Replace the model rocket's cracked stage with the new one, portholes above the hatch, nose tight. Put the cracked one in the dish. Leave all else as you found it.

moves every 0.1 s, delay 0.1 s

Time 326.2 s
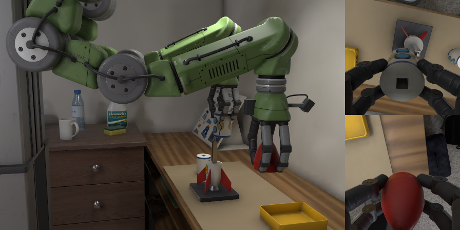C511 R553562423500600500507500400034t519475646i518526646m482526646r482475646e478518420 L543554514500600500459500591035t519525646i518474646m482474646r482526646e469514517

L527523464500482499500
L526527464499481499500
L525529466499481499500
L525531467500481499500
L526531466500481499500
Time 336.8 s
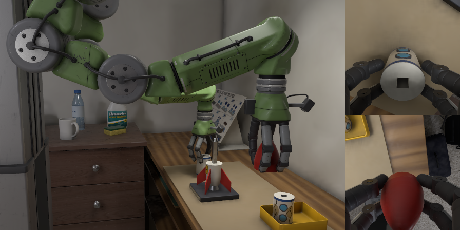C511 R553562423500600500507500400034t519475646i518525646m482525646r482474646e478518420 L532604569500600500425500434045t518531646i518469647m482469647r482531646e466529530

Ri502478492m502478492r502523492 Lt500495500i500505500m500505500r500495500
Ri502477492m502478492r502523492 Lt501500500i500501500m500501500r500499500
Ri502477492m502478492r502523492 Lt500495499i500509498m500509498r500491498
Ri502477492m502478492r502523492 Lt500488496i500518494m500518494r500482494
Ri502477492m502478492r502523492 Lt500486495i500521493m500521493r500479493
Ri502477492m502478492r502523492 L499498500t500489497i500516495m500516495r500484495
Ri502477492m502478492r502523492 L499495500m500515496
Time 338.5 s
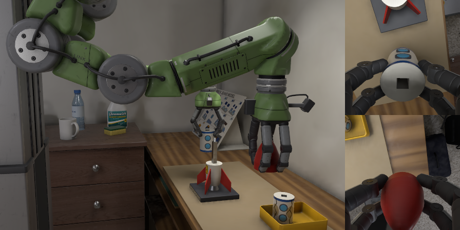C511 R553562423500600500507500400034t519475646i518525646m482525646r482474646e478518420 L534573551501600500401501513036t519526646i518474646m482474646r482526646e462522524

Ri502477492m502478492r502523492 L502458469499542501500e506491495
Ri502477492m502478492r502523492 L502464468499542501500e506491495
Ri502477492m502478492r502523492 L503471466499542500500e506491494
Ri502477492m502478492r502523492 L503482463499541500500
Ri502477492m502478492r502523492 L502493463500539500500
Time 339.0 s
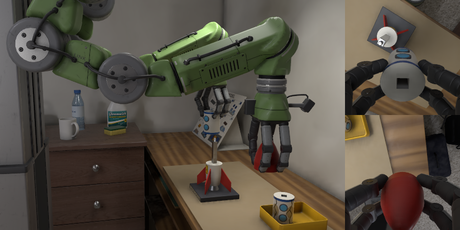C511 R553562423500600500507500400034t519475646i518525646m482525646r482474646e478518420 L536554534501600500440501580036t519526646i518474646m482474646r482526646e463517521

Ri502477492m502478492r502523492 L501498471500530501500
Ri502477492m502478492r502523492 L501499481499520501500
Ri502477492m502478492r502523492 L500500490499510500500
Ri502477492m502478492r502523492 L499500497
Ri502477492m502478492r502523492
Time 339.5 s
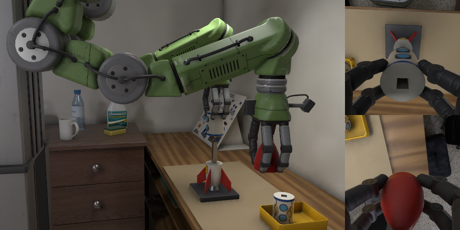C511 R553562423500600500507500400034t519475646i518525646m482525646r482474646e478518420 L537553522500600500477500597036t519526646i518474646m482474646r482526646e464517518

Ri502477492m502478492r502523492
Ri502477492m502478492r502523492
Ri502477492m502478492r502523492 L499500500
Ri502477492m502478492r502523492 L499501500
Ri502477492m502478492r502523492 L499503500500501500500
Ri502477492m502478492r502523492 L499504500500502500500
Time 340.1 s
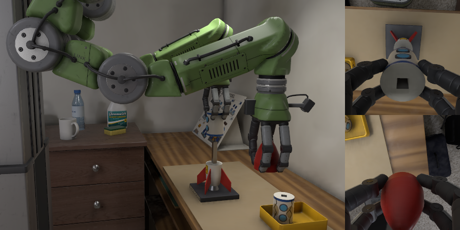C511 R553562423500600500507500400034t519475646i518525646m482525646r482474646e478518420 L537554522500600500476500597036t519526646i518474646m482474646r482526646e464517518

Ri502477492m502478492r502523492 L499505500
Ri502477492m502478492r502523492 L499505500
Ri502477492m502478492r502523492 L499504500
Ri502477492m502478492r502523492 L499504500
Ri502477492m502478492r502523491 L499505500
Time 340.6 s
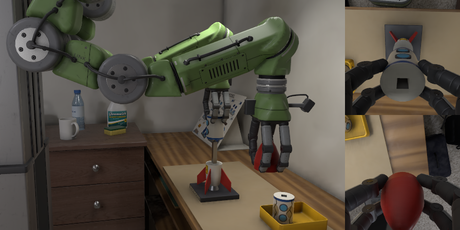C511 R553562423500600500507500400034t519475646i518525646m482525646r482474646e478518420 L537557522500600500478500598036t519526646i518474646m482474646r482526646e464519518

Ri502477492m502478492r502523491 L499505500
Ri502477492m502478492r502523492 L499505500
Ri502477492m502478492r502523492 L499505500e499502500
Rt499513497i502481494m502481494r502519494 L499505500e499500500
Rt499510497i502484495m502485495r502516495 L499504500e499500500
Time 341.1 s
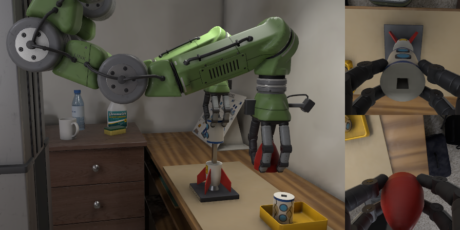C511 R553562423500600500507500400034t519475646i518525646m482525646r482474646e478518420 L537560522500600500478500598036t519526646i518474646m482474646r482526646e464521518

Ri502484495m502485495r502516495 L498503500i501522493m501522493r501478493e499500500
Rt499511497i502485495m502485495r502516495e501501500 L499501500e498498500
Ri502484495m502485495r502516495 Le500499500
Ri502484495m502484496r502516495 L499500500
Ri502484495m502484496r502516495
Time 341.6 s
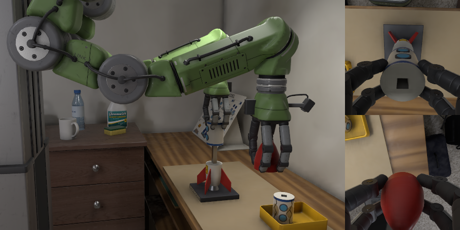C511 R553562423500600500507500400035t519475647i518526646m482526646r482474646e478518420 L537561522500600500478500598036t519526646i518474646m482474646r482526646e463521518

Ri502484495m502484496r502516495
Ri502484495m502484495r502516495 L499500500
Ri502484495m502484495r502516495 L499503500i501522493m501522493r501478493
Ri502484495m502484495r502516495 L499507500i501522493m501522493r501478493
Ri502484495m502484495r502516495 L499514500i501522493m501522493r501478493
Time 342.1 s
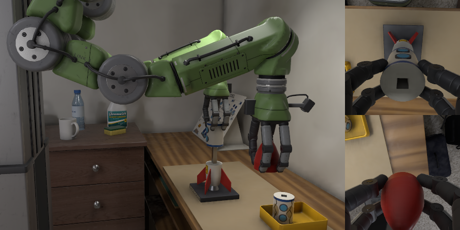C511 R553562423500600500507500400035t519475647i518526646m482526646r482474646e478518420 L537563522500600500478500598036t519526646i518474646m482474646r482526646e463521518

Ri502484495m502484495r502516495 L499520500i501522493m501522493r501478493
Ri502484495m502484495r502516495 L499522500i501522493m501522493r501478493
Ri502484495m502484495r502516495 L499522500500500499500i501522493m501522493r501478493
Ri502484495m502484495r502516495 L499519500i501522493m501522493r501478493
Ri502484495m502484495r502516495 L499514500i501522493m501522493r501478493
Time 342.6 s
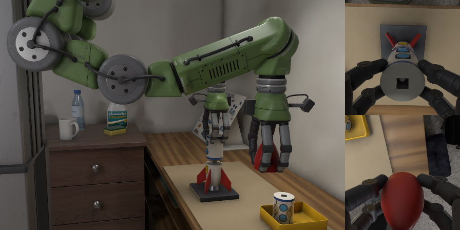C511 R553562423500600500507500400035t519475647i518526646m482526646r482474646e478518420 L537574522500600500478500598036t519526646i518474646m482474646r482526646e462527518

Ri502484495m502484495r502516495 L499508499i501522493m501522493r501478493
Ri502484495m502484495r502516495 L499504500i501522493m501522493r501478493
Ri502484495m502484495r502516495 L499501500i501522493m501522493r501478493
Ri502484495m502484495r502516495 Li501522493m501522493r501478493
Ri502484495m502484495r502516495 Li501522493m501522493r501478493
Ri502484495m502484495r502516495 Li502522493m502522493r502478493
Ri502484495m502484495r502516495 Lt500489497i501517495m501516495r501483495
Ri502484495m502484495r502516495 Lt500496499i500506499m500506499r500494499
Ri502484495m502484495r502516495 Lt500501500i500499500m500499500r500501500
Ri502484495m502484495r502516495 Lt500501500i500499500m500499500r500501500
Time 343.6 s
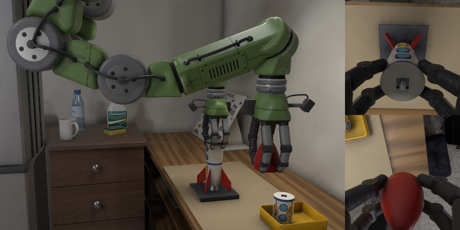C511 R553562423500600500507500400035t519475647i518526646m482526646r482474646e478518420 L537577522500600500478500598037t519527646i518473646m482474646r482527646e461529518

Ri502484495m502484495r502516495 Lt500502500i500498500m500498500r500502500
Ri502484495m502484495r502516495 Lt500502500i500498500m500498500r500502500
Ri502484495m502484495r502516495 L499500500t500506500i500494500m500494500r500506500
Ri502484495m502484495r502516495 Lt499509500i500491500m500491500r500509500
Ri502484495m502484495r502516495 Lt500507500i500493500m500493500r500507500
Ri502484495m502484495r502516495
R499500501i502484495m502484495r502516495 L499499500500501500500
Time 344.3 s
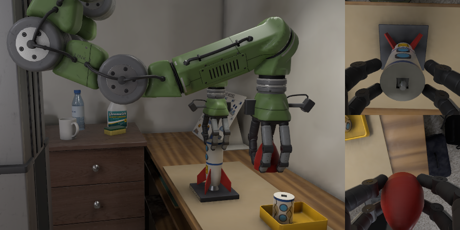C511 R553562423500600500507500400035t519475647i518526646m482526646r482474646e478518420 L537577522500600500478500598056t518536646i518464646m482465646r482535646e461529518

R498500508500497500500i502484495m502484495r502516495 L499496500500505500500
R496500518500492500500i502484495m502484495r502516495 L499492500500509500500
R494500532500486500500i502484495m502484495r502516495 L499486500500517500500
R492500545500482500500i502484495m502484495r502516495 L499481501500524500500
R490501552500479500500i502484495m502484495r502516495 L499479503500527500500
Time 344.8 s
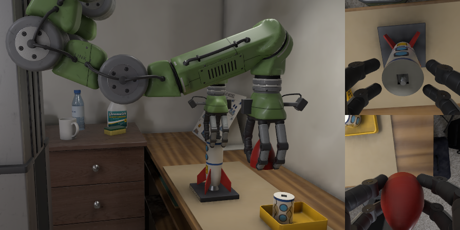C511 R552563431500600500519500402035t519475647i518526646m482526646r482474646e477518422 L537574522500600500493500600057t519537646i518463646m482464646r482537646e462528518

R490501555501477500500t499513496i502482494m502482494r502518493 L498480507500529500500
R491501556501477500500t499514495i502480493m502480493r502521492 L497484518500529500500
R491501556501477500500t499516495i502477492m502477492r502523492 L496489530500529500500
R491501556501476500500i502477492m502477492r502522492 L496494542500529500500
R491501556501476500500i502477492m502477492r502522492 L495497549500530500500
